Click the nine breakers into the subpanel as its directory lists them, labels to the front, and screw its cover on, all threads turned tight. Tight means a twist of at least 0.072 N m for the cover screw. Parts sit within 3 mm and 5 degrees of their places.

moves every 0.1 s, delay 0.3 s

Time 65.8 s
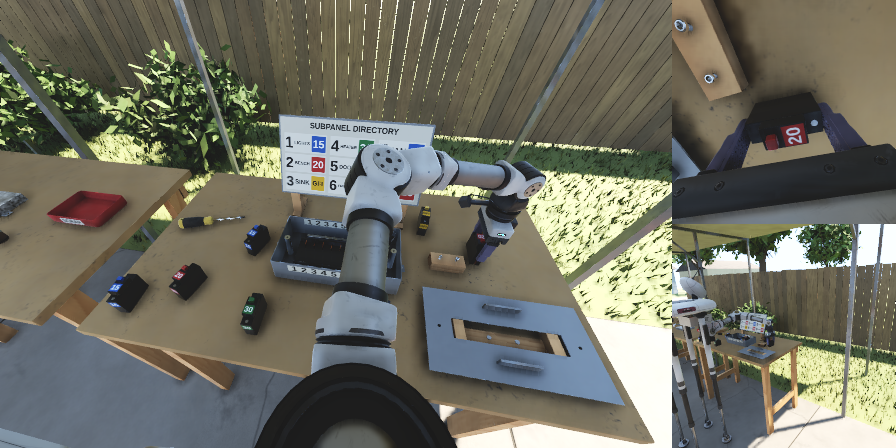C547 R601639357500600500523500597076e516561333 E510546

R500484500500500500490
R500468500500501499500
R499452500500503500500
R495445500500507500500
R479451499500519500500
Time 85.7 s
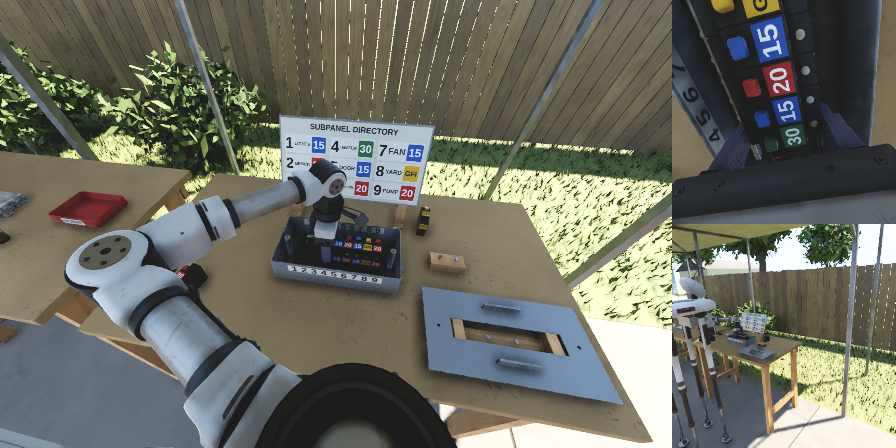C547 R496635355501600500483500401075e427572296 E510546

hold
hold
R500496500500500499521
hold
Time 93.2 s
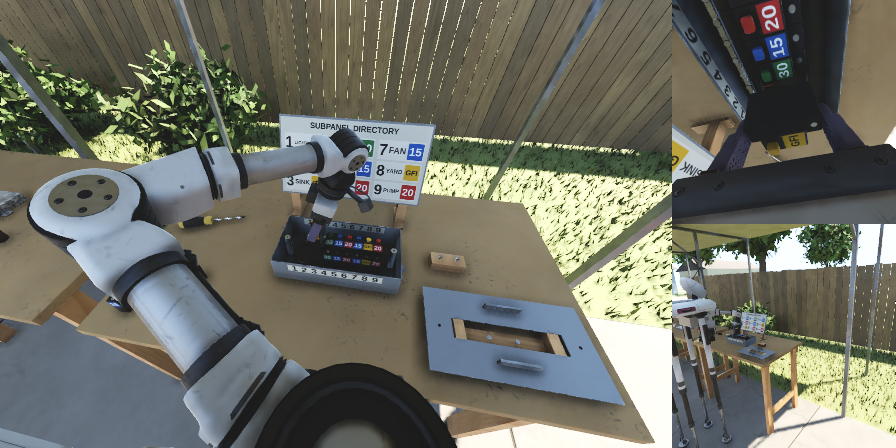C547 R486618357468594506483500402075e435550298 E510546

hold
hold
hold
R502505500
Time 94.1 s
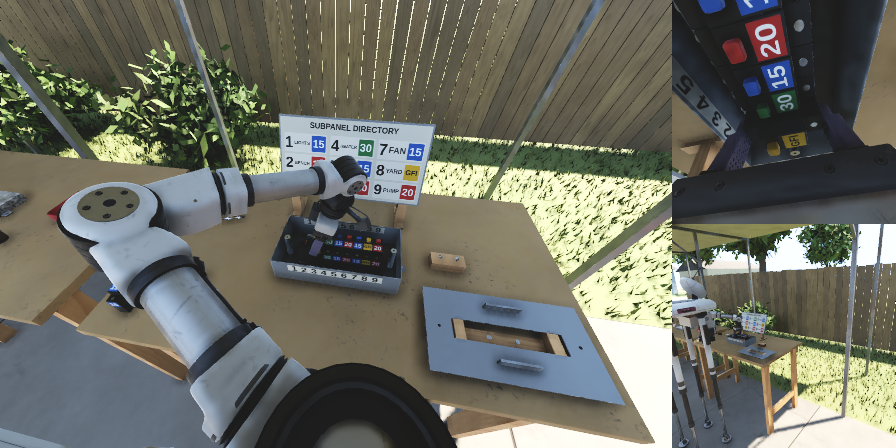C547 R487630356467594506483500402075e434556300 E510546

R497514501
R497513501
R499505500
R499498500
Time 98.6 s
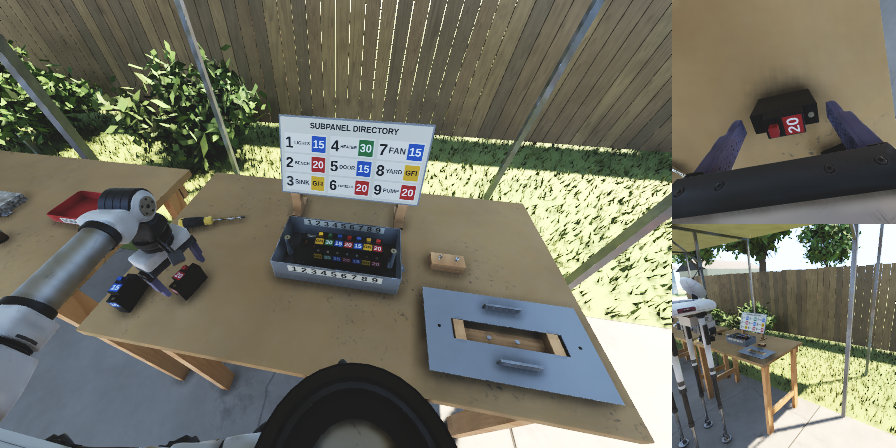C547 R405636333500600500460500408096e412574243 E510546

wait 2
R500500500500500500460
R500500500500500500460
R500500500500500500460
R500500500500500500460
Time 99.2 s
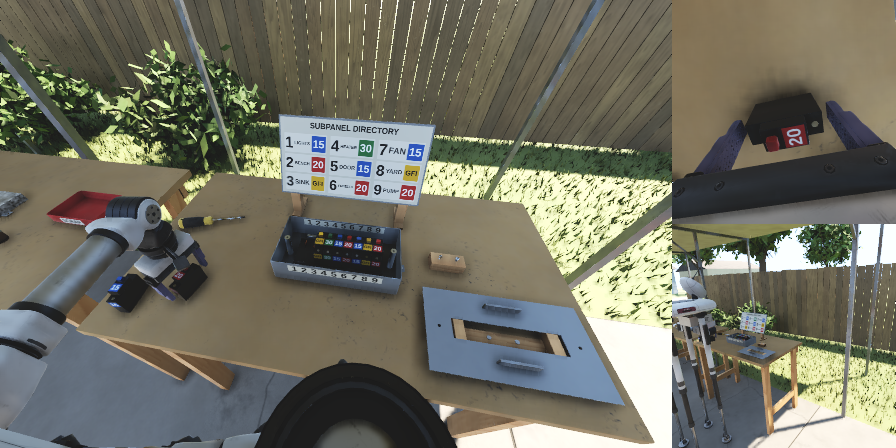C547 R405639333500600500461500408096e412576243 E510546

R500500500500500500460
R500500500500500500490
R500497500500500500490
R500484500500500500490e500497500
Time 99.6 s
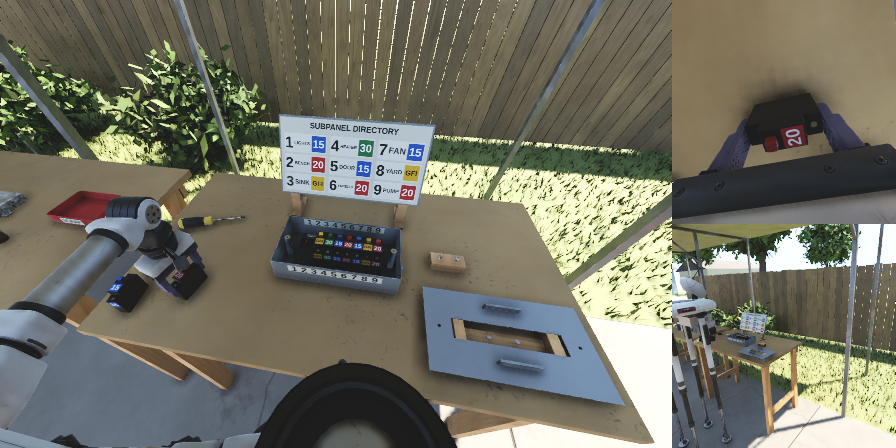C547 R405639333500600500461500408075e412576243 E510546

R500468500e501487498
R500453500e502477499
R504446502
R519450507500498500500
R536462512500497500500
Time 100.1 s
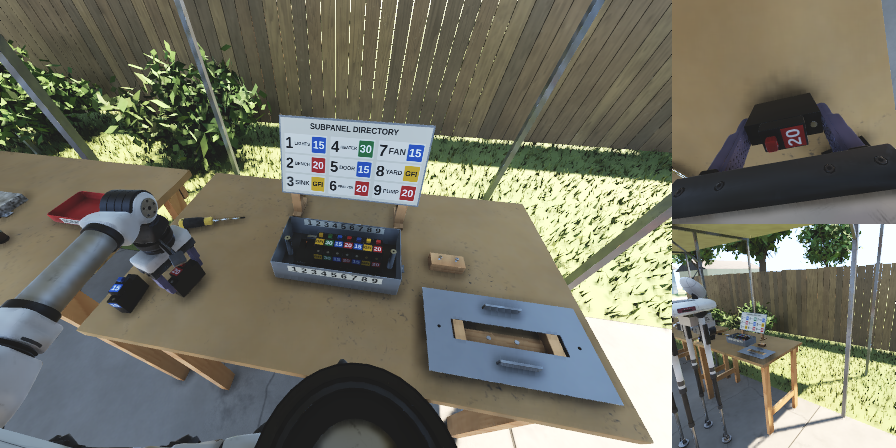C547 R405633333500600500461500408075e412573242 E510546

R550479517500496500500
R558492520500495499500
R561500521500494499500
R561500521500494499500
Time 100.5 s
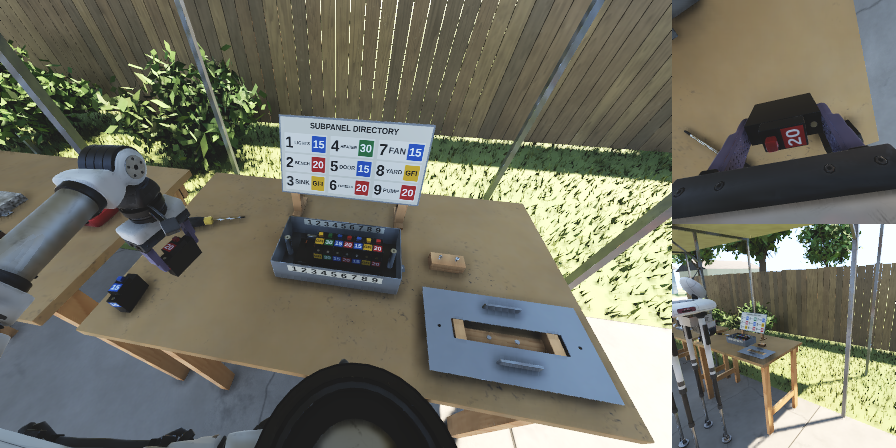C547 R413613335500600500463500407075e413563245 E510546

R561500520500494499500
R561500520500494499500
R561500521500494500500
R560500521500495500500
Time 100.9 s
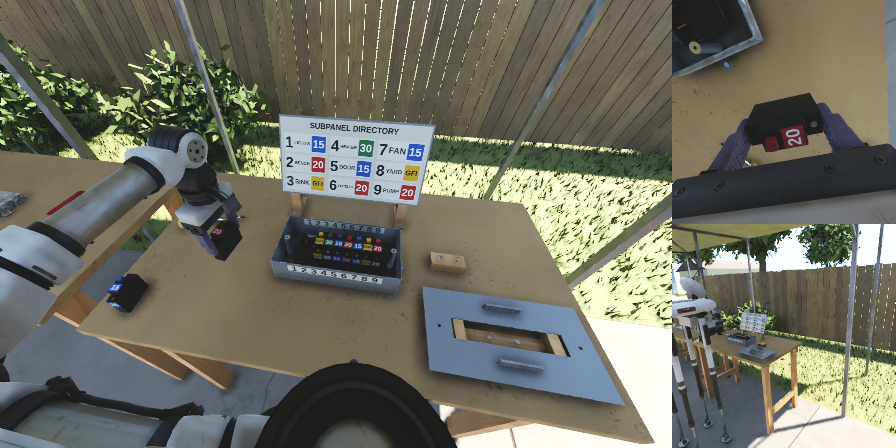C547 R438611344500600500471500404075e415559256 E510546

R559503520500496499500
R554509518500496499500
R539522512
R522535505501499500500
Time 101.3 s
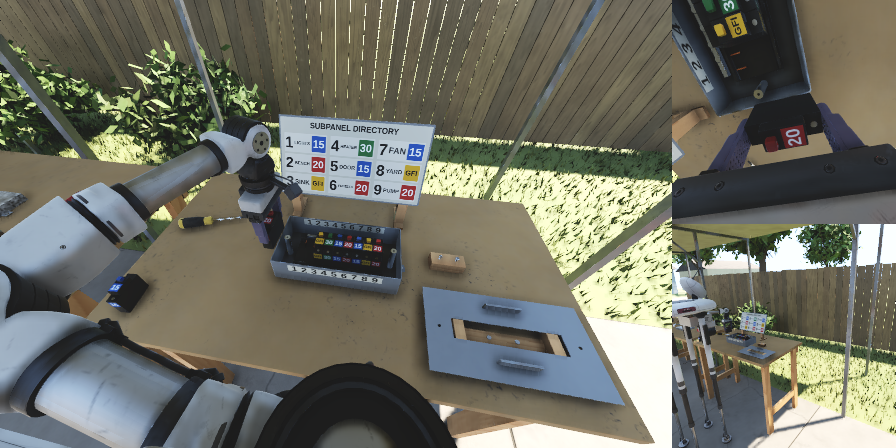C547 R464611352500600499479499402075e419556273 E510546

R510537501
R504529500
R501516500
hold
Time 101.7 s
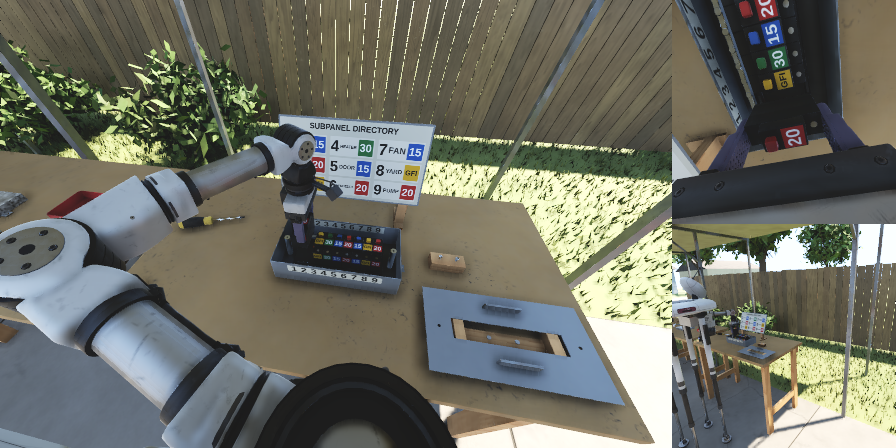C547 R481620357500600500482500402075e424558286 E510546

hold
hold
R500500500
R500501500
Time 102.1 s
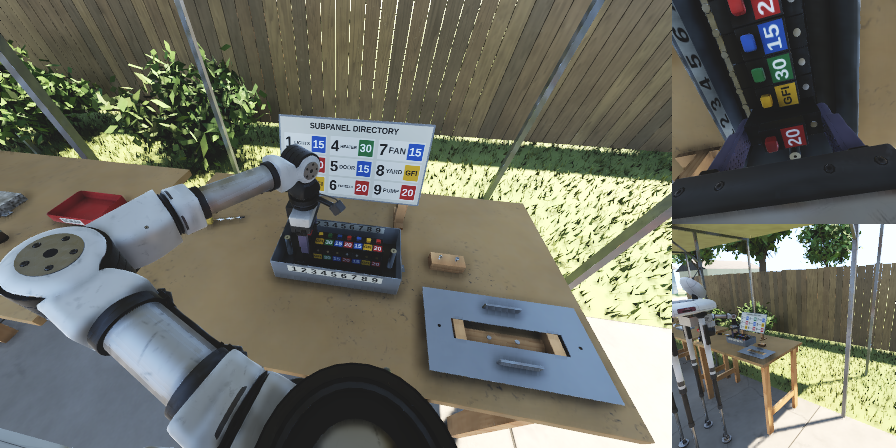C547 R482628357501600500483500402075e424562287 E510546

R502505499
R503511498
R503516499
R501518500
R500518500
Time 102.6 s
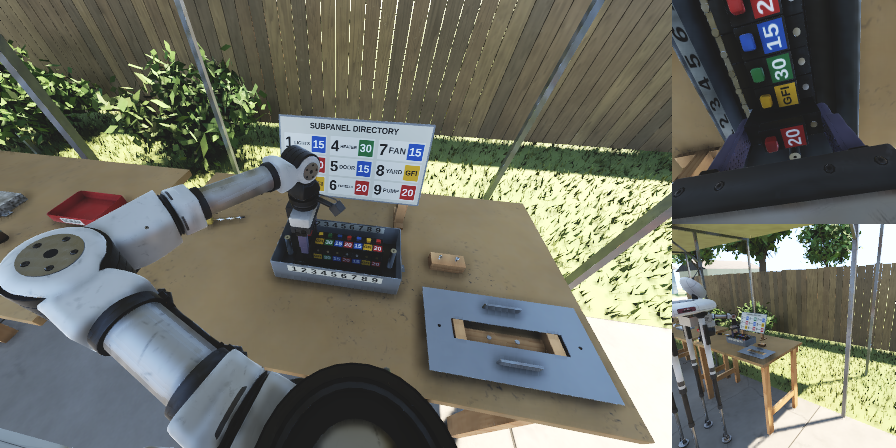C547 R482629357501600500483500402075e424563288 E510546

R500517499
R500514500
R499513500
R499505500
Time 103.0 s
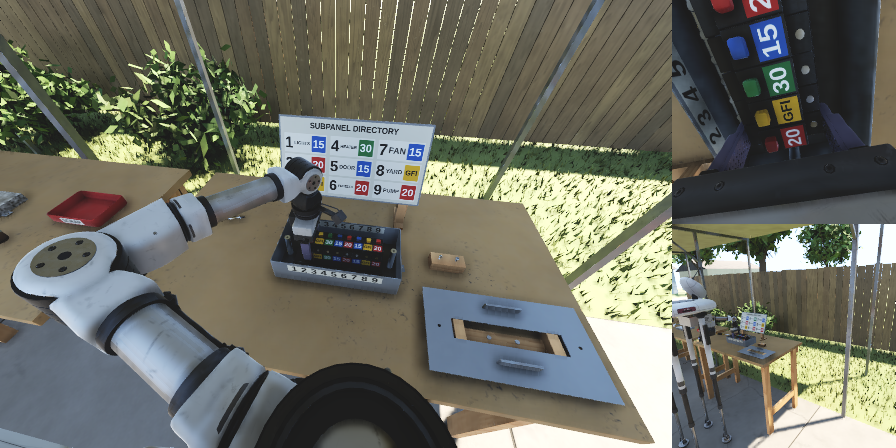C547 R483635357500600500482500402075e424566289 E510546

R499498500
R499496500
hold
hold
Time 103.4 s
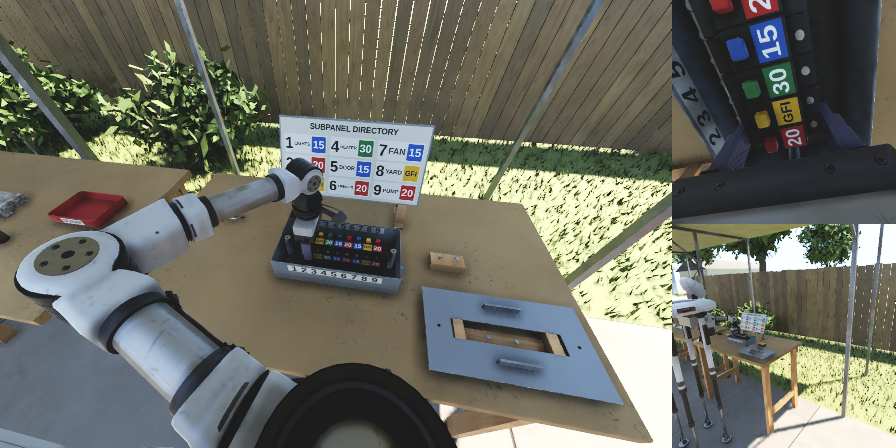C547 R483635357500600500482500402075e424566289 E510546

R499496500500499499521
hold
hold
hold
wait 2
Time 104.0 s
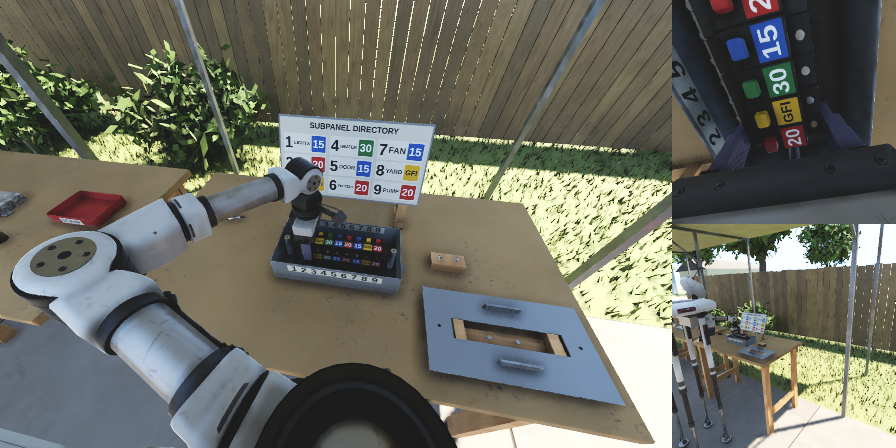C547 R483635357500600500483500402079e424565288 E510546

R501492500
R500478500
R494465498
R483457495
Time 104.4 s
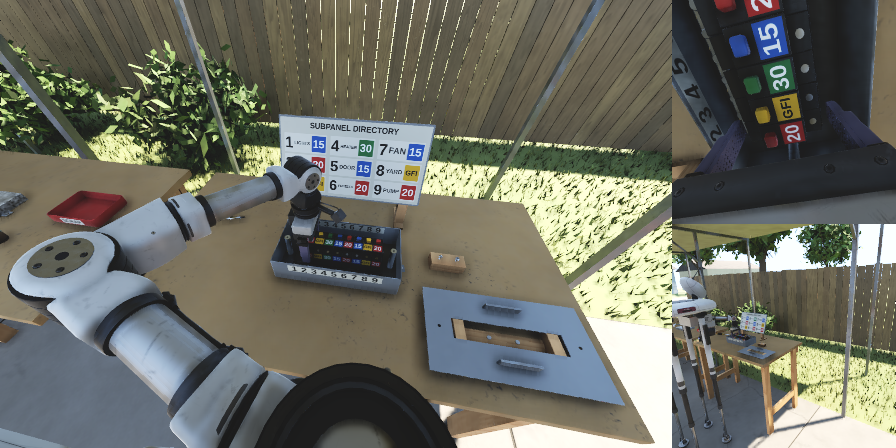C547 R483634357501600500483500401096e424565288 E510546

R467463490
R452481486
R443497483500499501500
R441503482499498501500
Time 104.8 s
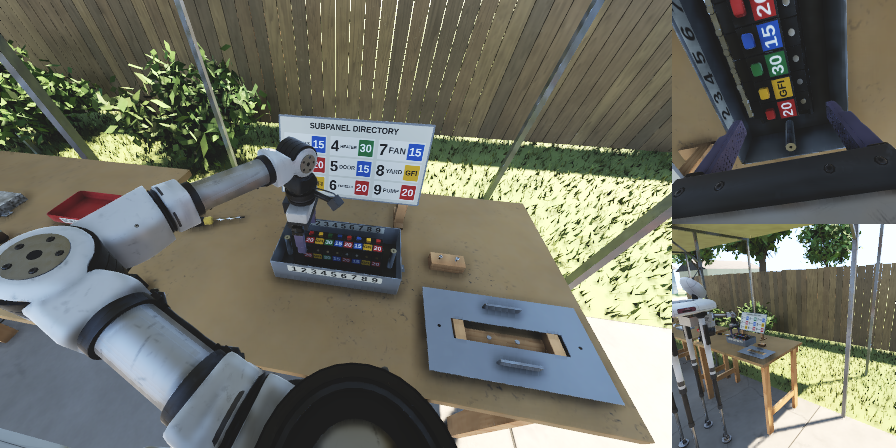C547 R480621356501600500483500401096e423559284 E510546

R441503482
R440503482500498500500
R440503482
R441503482500498501500
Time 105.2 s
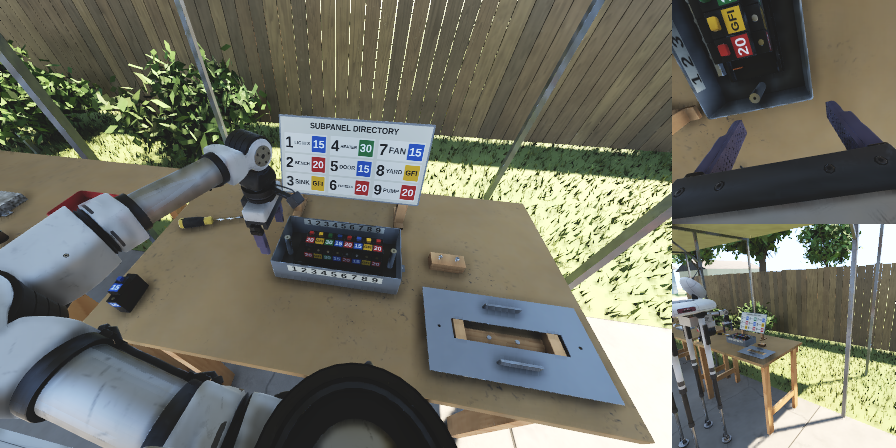C547 R458617350501600500485500401096e417558268 E510546

R441503482500498501500
R440503482
R440503482500498500500
R441503482
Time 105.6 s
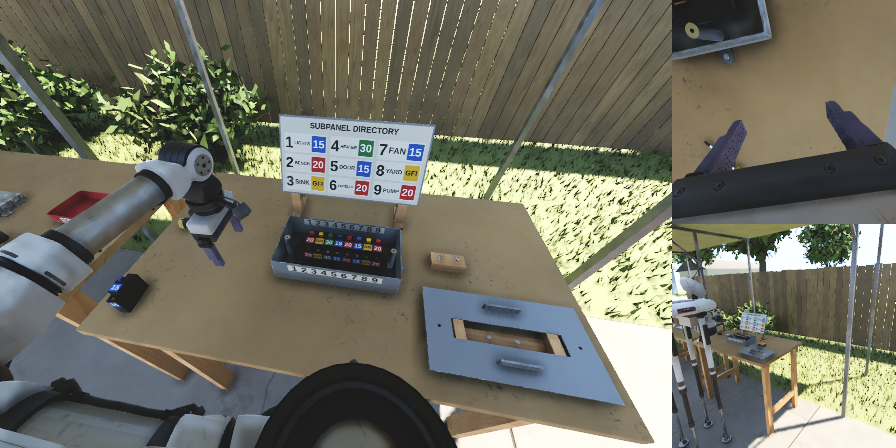C547 R432618342501600500487500401096e414561253 E510546

R441503483500498501500
R441503483
R441503482
R443503482500499501500
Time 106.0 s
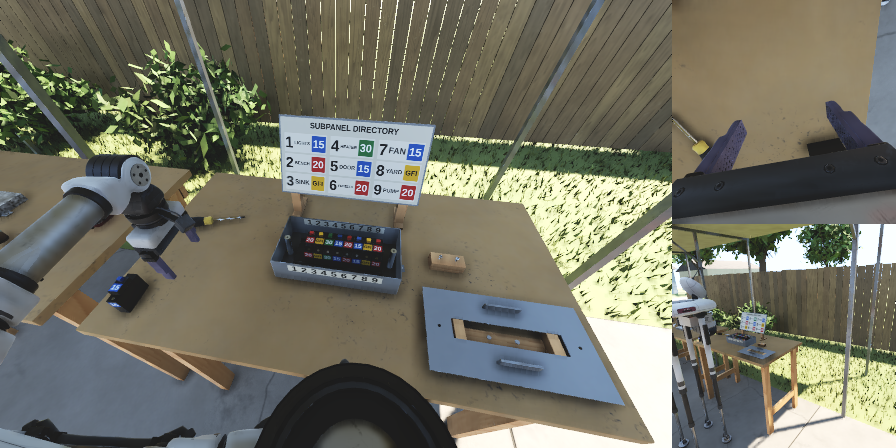C547 R407619335501600500489500401096e413564244 E510546

R450502485
R463502489
R477501494
R490500498
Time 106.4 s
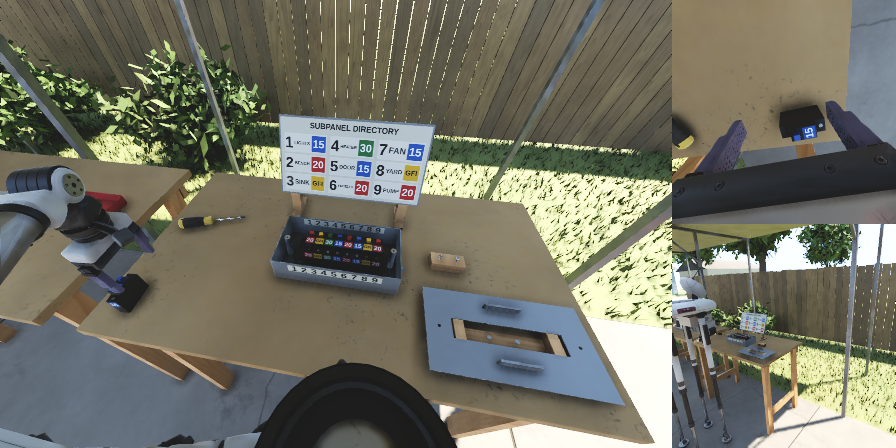C547 R382620327500600500491500400096e413566242 E510546

hold
hold
hold
hold
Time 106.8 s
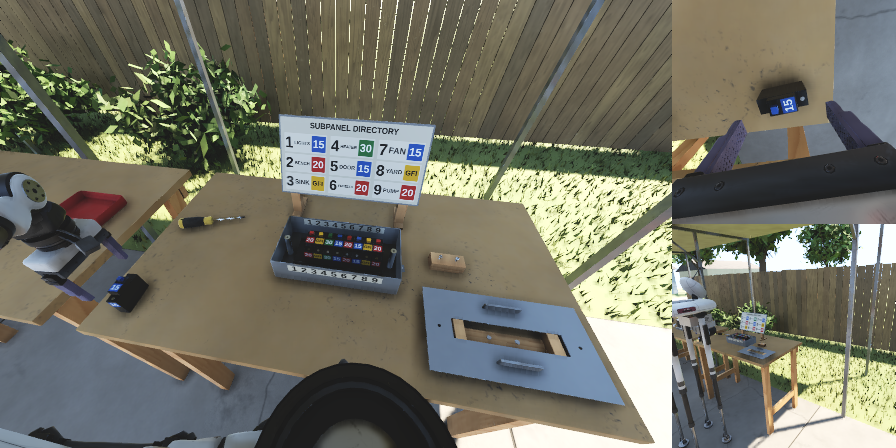C547 R371621324500600500491500400096e412567244 E510546

R500511501
R500524501
R500532502
R499534501
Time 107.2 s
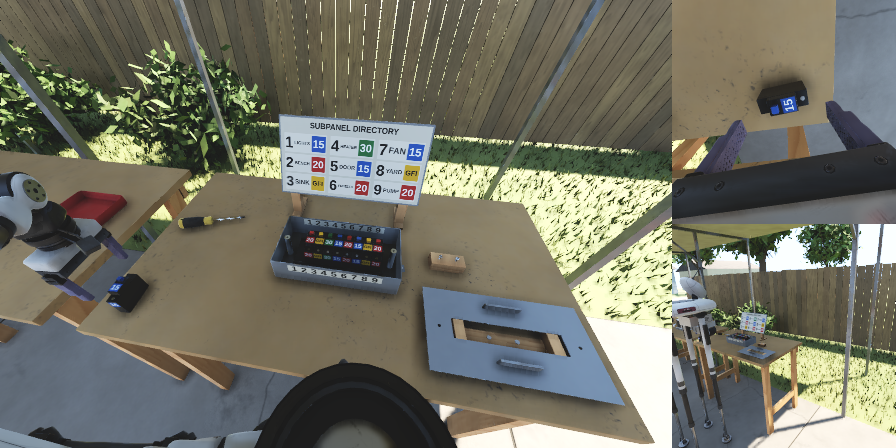C547 R371621324500600500491500400096e412567244 E510546

R500530501
R500524500
R500513500
hold
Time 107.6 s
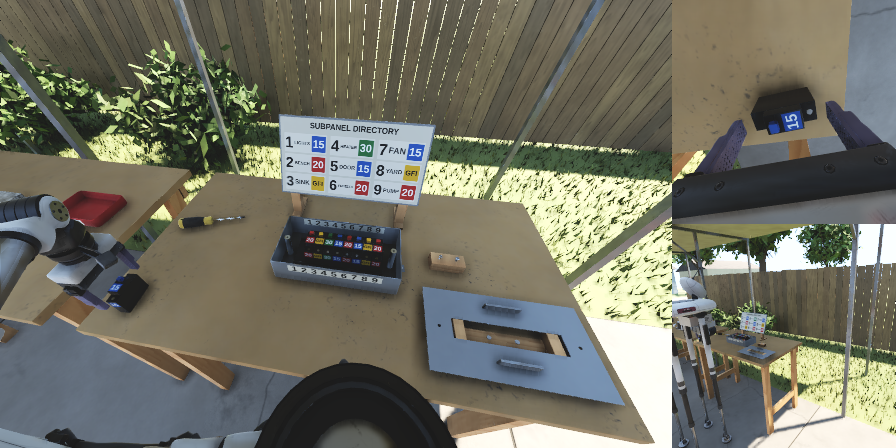C547 R371634325500600500491500400096e412572244 E510546

R500500500
hold
R500499500499500500460
R500499500499500500460
R500500500500500500460
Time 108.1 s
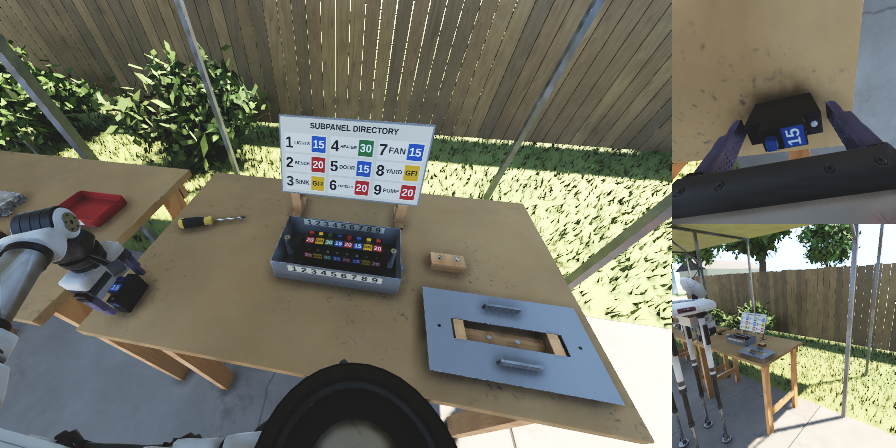C547 R371639325500600500491500400096e412576244 E510546

hold
R500500500500500500460
R500500500500500500460
R500497500500500500490
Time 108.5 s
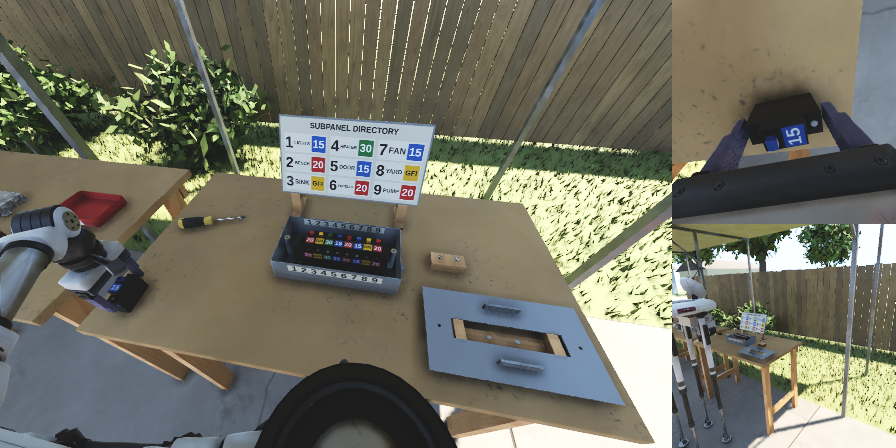C547 R371639325500600500491500400079e412576244 E510546

R500484500500500500490
R500467500500500500490
R501452501
R505445502
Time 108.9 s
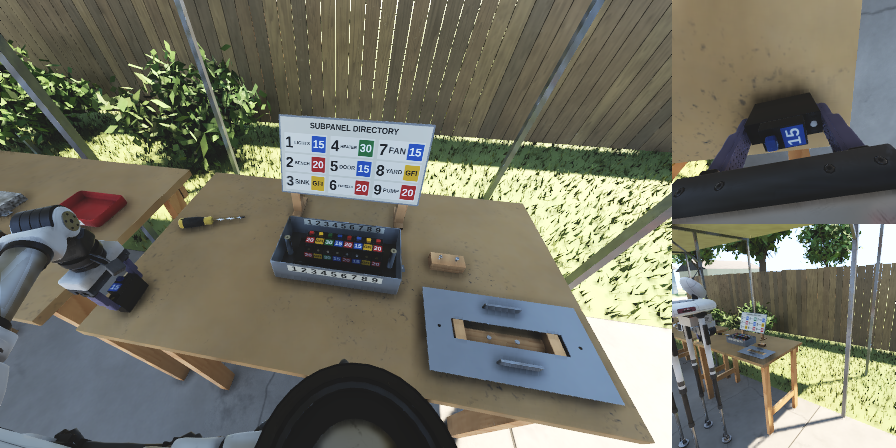C547 R371638325500600500491500400075e412575244 E510546

R521451507
R538464513
R552480518500501500500
R559493520500502499500
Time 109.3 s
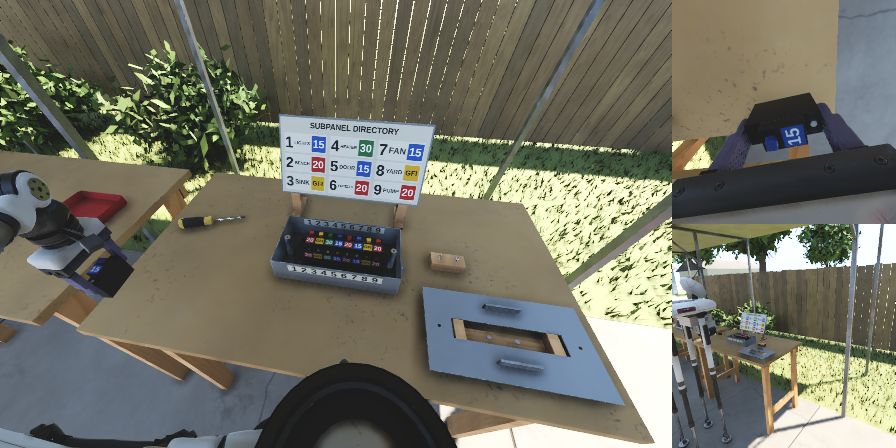C547 R372618326500600500492500400075e413566244 E510546

R561499520
R562501521500501499500
R562500521500502499500
R562500521
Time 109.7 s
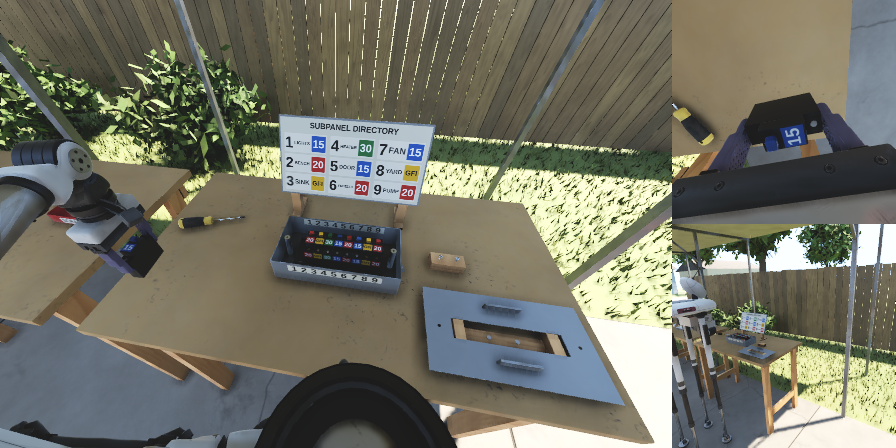C547 R395611333499600500490500401075e414560244 E510546

R562500521500502499500
R561500521500502500500
R561500520500502500500
R561500520
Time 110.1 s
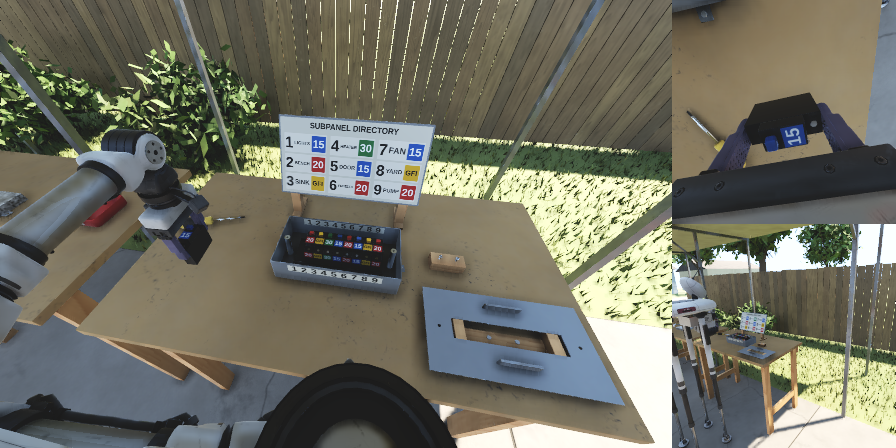C547 R421611341500600500488500401075e414558250 E510546

R561500520500501499500
R561500521500502499500
R560503520
R556508518
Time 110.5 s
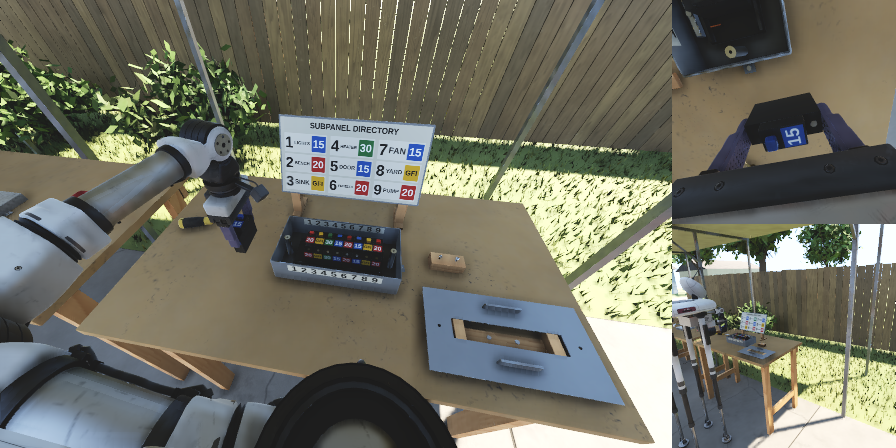C547 R447611350500600499485499401075e416556263 E510546

R540522512
R523534506501501500500
R510537502
R504530500
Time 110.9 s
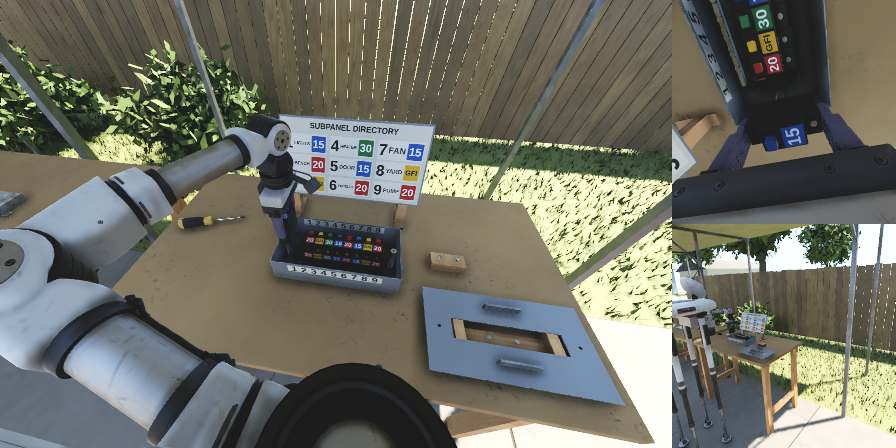C547 R471614357500600499484499401075e422554279 E510546

R501517500
hold
hold
hold
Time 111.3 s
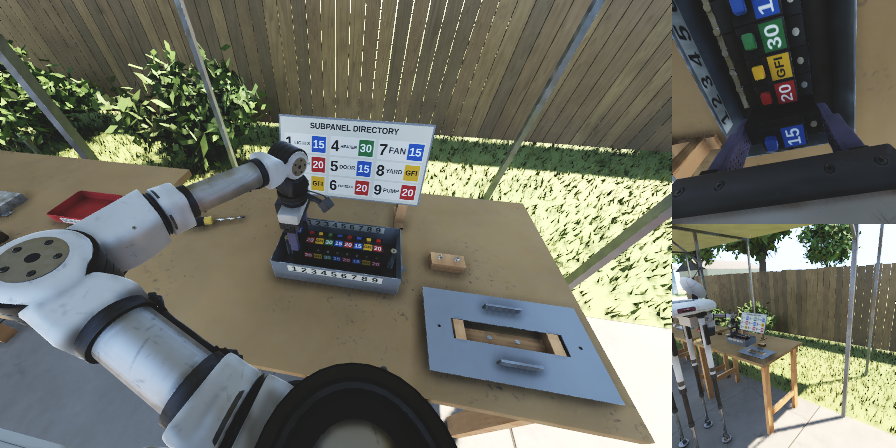C547 R476628358500600500483500401075e423560285 E510546

hold
R502505499
R504511499
R504516499
R501517500
R500518500
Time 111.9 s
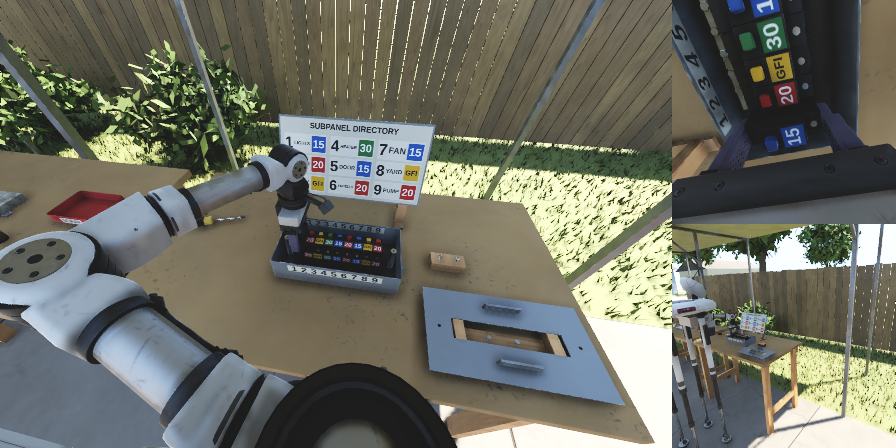C547 R476629358500600500483500401075e423562285 E510546

R500517500
R500515500
R500514500
R499506500
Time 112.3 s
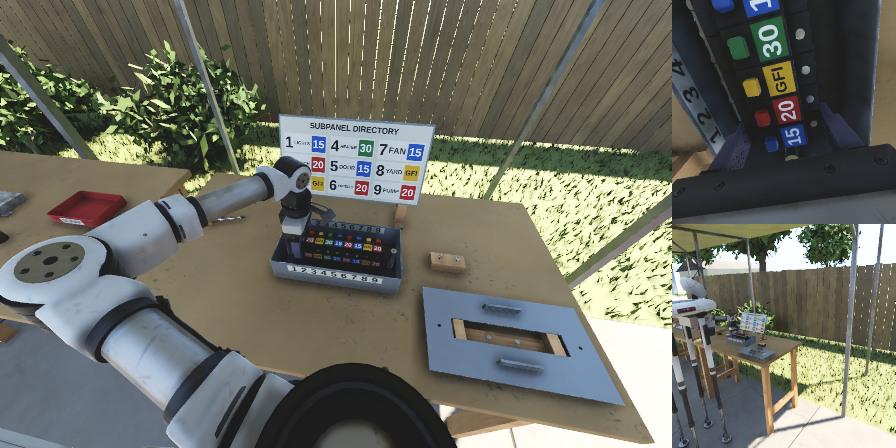C547 R477635358500600500483500401075e423565286 E510546

R499499500
R500497500
hold
hold
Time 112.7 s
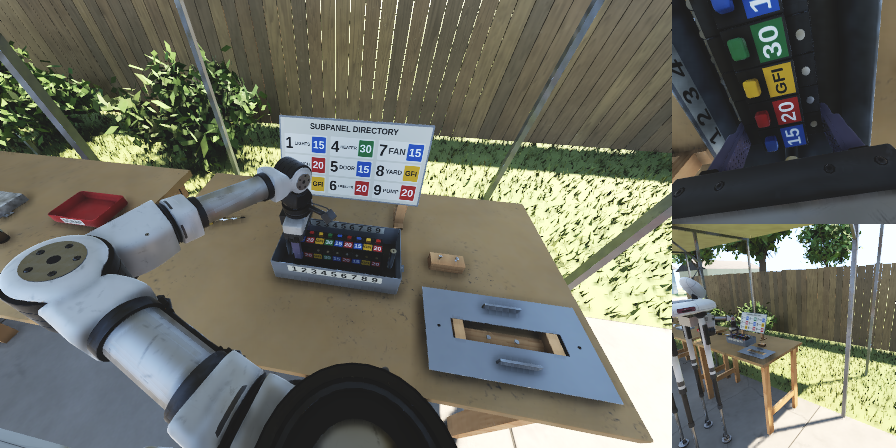C547 R477635358500600500483500401075e423565287 E510546

R500497500500500499513
hold
hold
hold
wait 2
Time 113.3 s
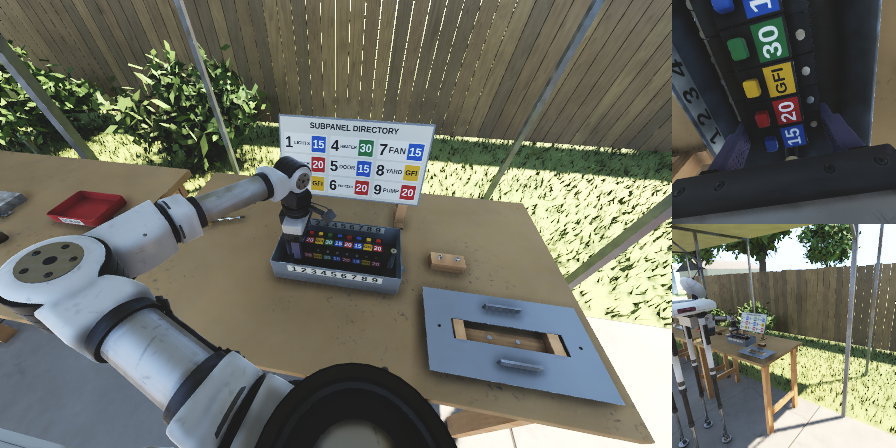C547 R477635358500600500483500401075e423564286 E510546

R500493500
R500477500
R506463497
R518456493
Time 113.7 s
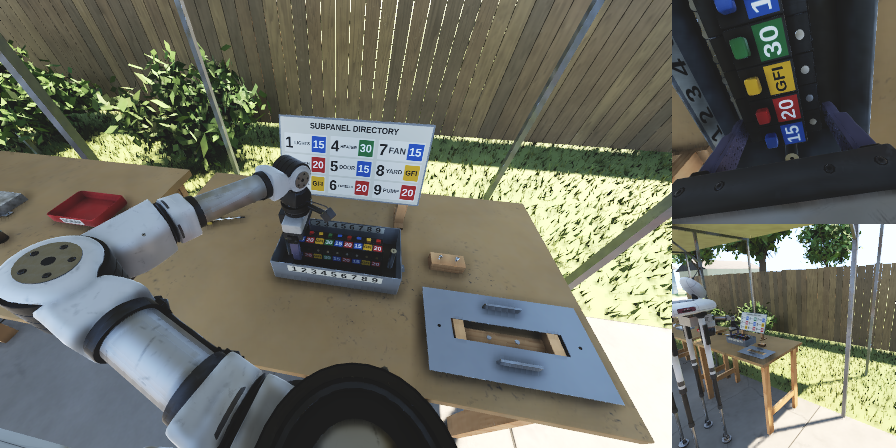C547 R477634358500600500483500401088e423564286 E510546

R534464488
R548481482
R556495479
R559501478
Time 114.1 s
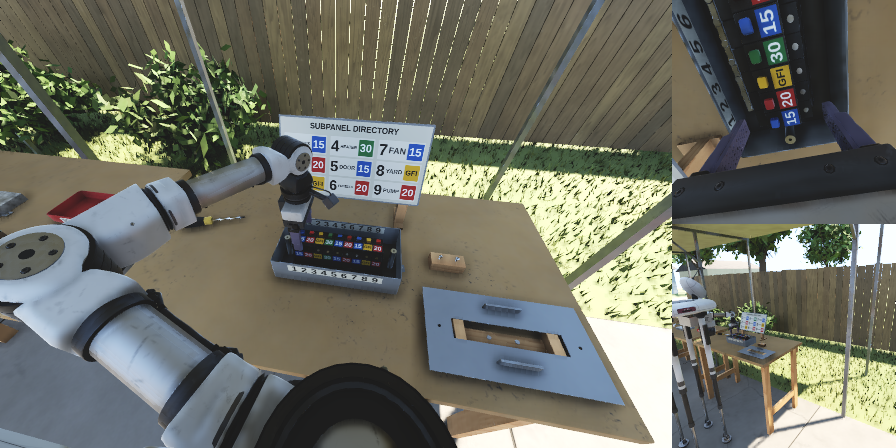C547 R480621357501600500483500401088e424557285 E510546

R560501477499500500500
R560501477
R560501478
R559501478e532507537
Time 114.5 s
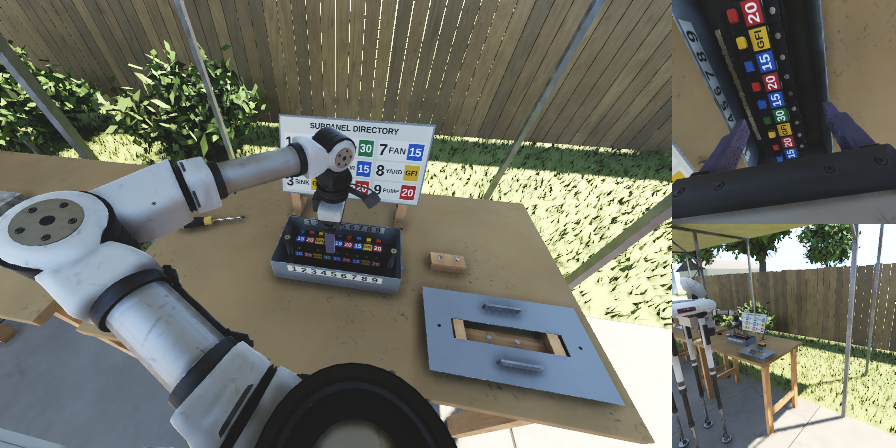C547 R502616348500600500483500401088e430552293 E510546

R559501478e534512538
R559502478e541505536
R559501478
R559500477
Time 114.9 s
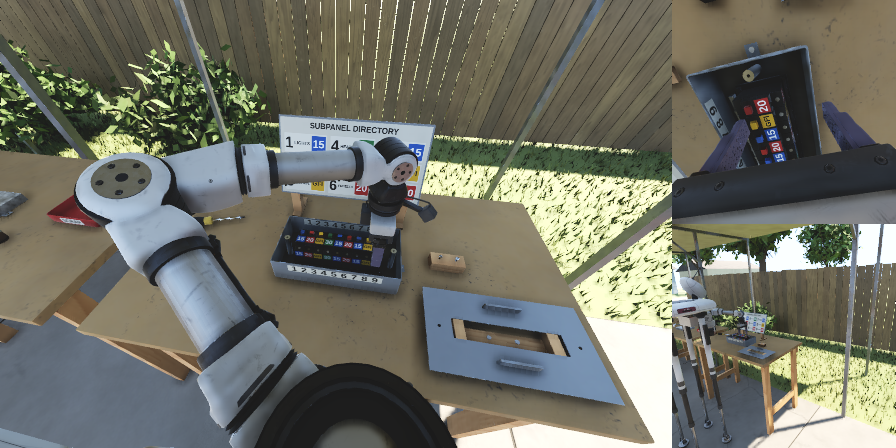C547 R527616339500600500483500401088e443550307 E510546

R559501478
R559501478
R559501478
R559501478e561507517
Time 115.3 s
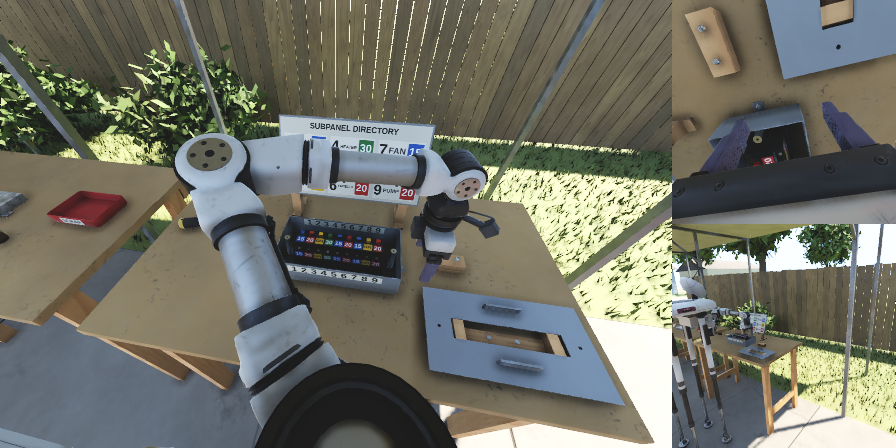C547 R552617329500600500483500401088e462550321 E510546

R558503478e560518516
R556507479e559517511
R544513483e548512505
R525520491
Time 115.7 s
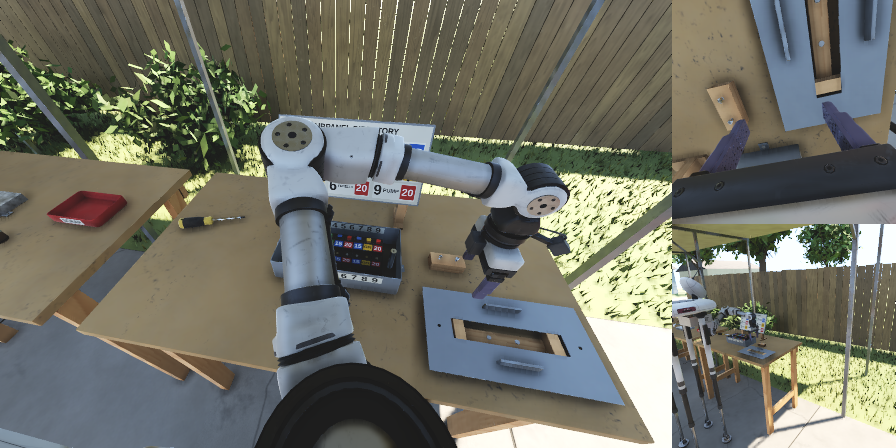C547 R577617319500600500483500401088e488550329 E510546

R509519497
R502511500
hold
R500500500
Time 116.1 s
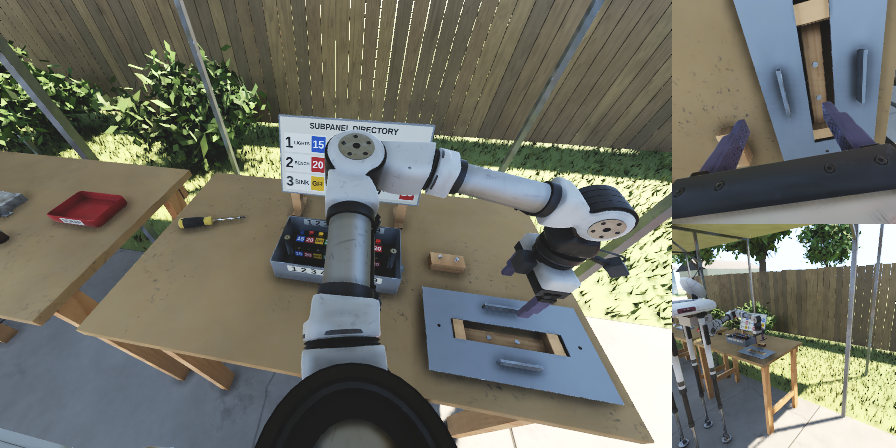C547 R595622312500600500483499401088e507556332 E510546

hold
R500505500500500500460
R500515499500500500460
R500523499500500500460
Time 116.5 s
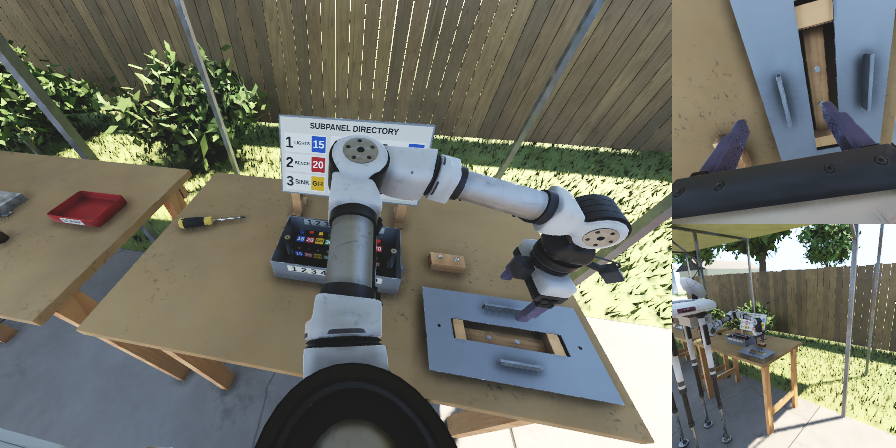C547 R596625312500600500483500401088e508557333 E510546

R500524499500500500460
R500522499500500500463
R500519499
R500514500
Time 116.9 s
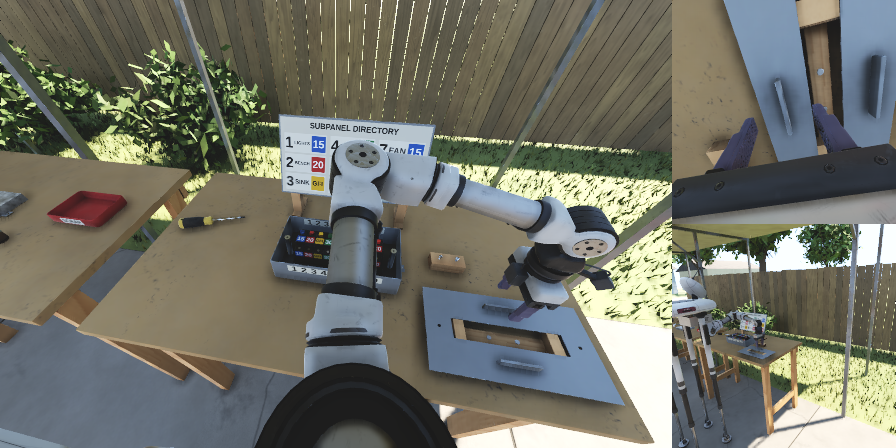C547 R596632312500600500483500401060e509560333 E510546

R500507500
hold
hold
hold
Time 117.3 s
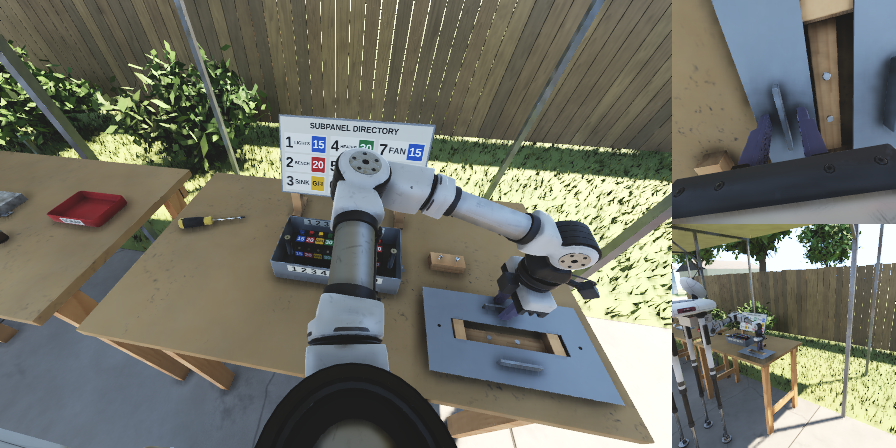C547 R596639311500600499483500401030e509563334 E510546

hold
hold
R500500500500500500470
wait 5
R500492500
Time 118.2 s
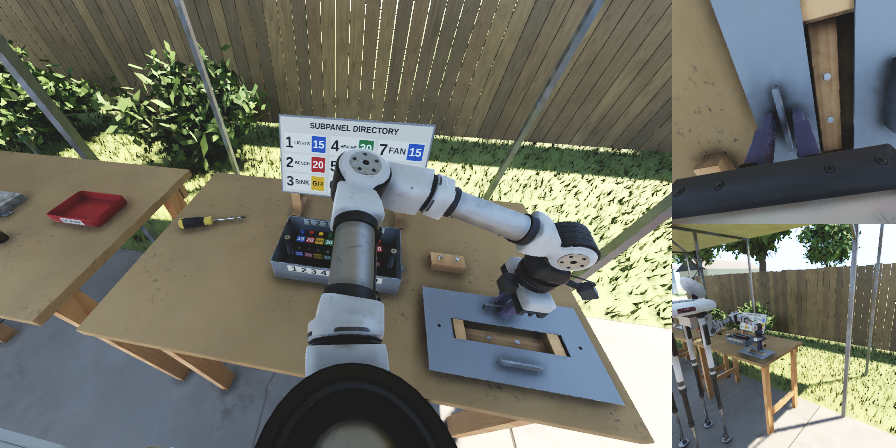C547 R596639311500600500483500401014e510564334 E510546

R500478500
R500463500500500500500
R499454501
R491456506
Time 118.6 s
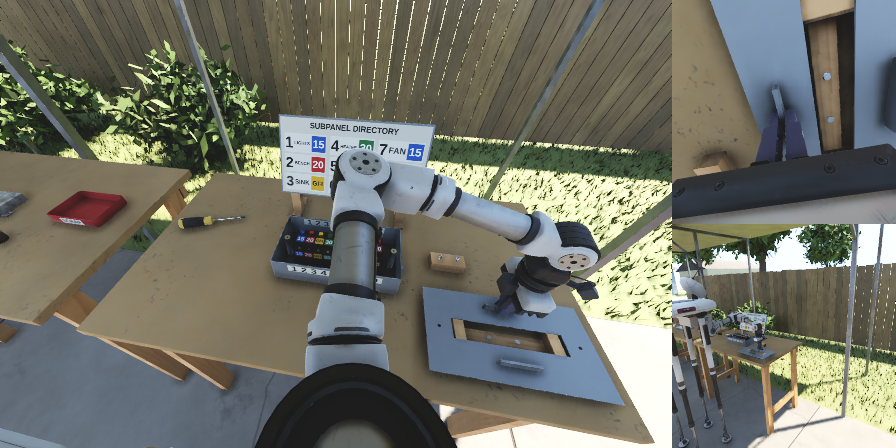C547 R596638311500600500483500401006e509563334 E510546

R478463513
R465475521
R455488526
R451496530
